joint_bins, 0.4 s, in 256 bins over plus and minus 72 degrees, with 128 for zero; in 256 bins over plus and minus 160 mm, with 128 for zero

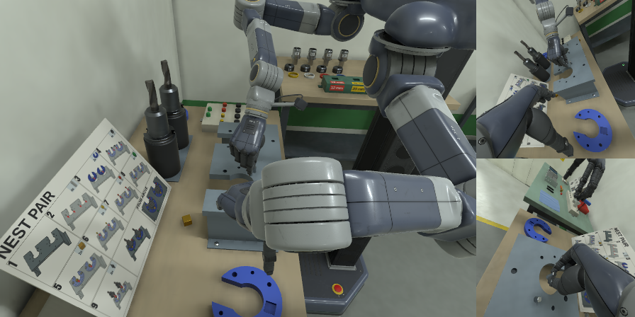R joints -8 93 -108 90 69 -41 40, 354 206 183, 0 0 -100, 34 94 0, 0, tips 15 36 125, 16 56 126, 6 45 64, -10 42 58, -22 41 52. L joints 90 75 -63 75 107 -109 -79, 351 481 285, 0 0 -100, -34 94 0, 96, tips 15 12 123, 21 -106 124, 4 -106 125, -13 -107 122, -28 -104 102. Torso joints 623. Base. Camera 379 738 656, 1 -77 -64, -100 -5 3

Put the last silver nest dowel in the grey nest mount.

111 124 129 111 129 126 128 1 128 128 128 128 128 128 128 128 128 128 128 128 128 128 128 128 129 128 128 128 128 129 255 128 128 128 128 128 128 128 128 128 128 128 128 128 128 128 126 128 128 128
